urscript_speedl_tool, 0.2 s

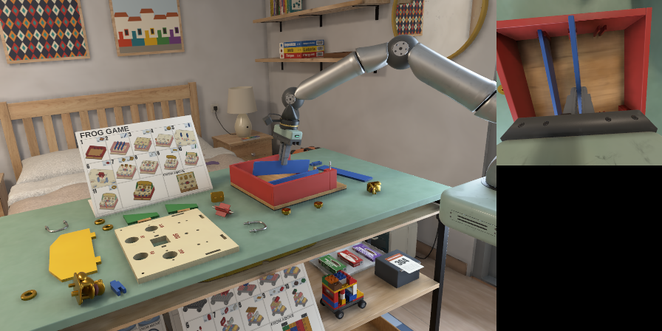R 98 394 1308, -19 98 0, -47 -9 88, 7. Base. Camera 502, -2 29 96, 100 7 0

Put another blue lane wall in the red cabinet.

speedl(in_tool([0.012, 0.004, 0.032, 0.09, -0.27, 0.02]), a=5)
rq_move(255)
set_base([0.000, 0.000, 0.00])
